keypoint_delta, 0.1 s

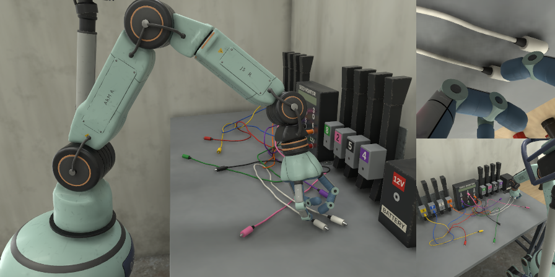R 212 430 643, 19 94 -30, 51 -35 -79, 35, tips 0 28 102, 21 12 132, -21 12 133. Base. Camera 447, -2 33 94, 100 6 0

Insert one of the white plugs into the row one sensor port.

R499513501502498496498502504t500500500i500500500m500500500 B500500500
